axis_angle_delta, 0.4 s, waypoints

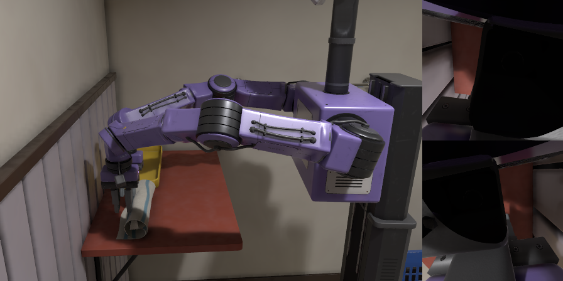R 633 -21 844, -1 9 -100, 100 9 0, 22. L 624 70 841, 1 -9 -100, -100 -9 0, 22. Base. Camera 350 1021 1356, 3 -95 -31, -100 -3 1

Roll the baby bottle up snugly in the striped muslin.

right position: -0.5 0.0 0.6; rotation: -0.37 -0.93 0.01 1.2; gripper: 6.2
left position: 0.1 0.0 -0.2; rotation: -0.05 -0.98 0.17 0.2
base: 0.0 0.0 0.0
